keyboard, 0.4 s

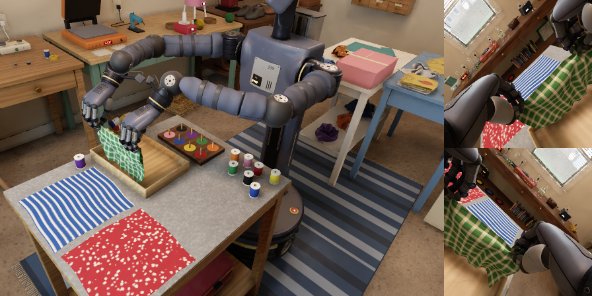R -362 581 883, -10 98 -14, -50 -17 -85, 0, tips 16 44 122, 21 58 125, 4 55 124, -13 53 122, -27 54 109. L -229 576 774, -11 99 -12, 78 17 60, 0, tips 16 -46 121, 21 -58 125, 4 -56 124, -13 -53 122, -28 -55 109. Base. Camera 1525, 4 59 81, 100 -7 0

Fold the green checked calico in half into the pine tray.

R> d1 f5 L> d1 f5 w1
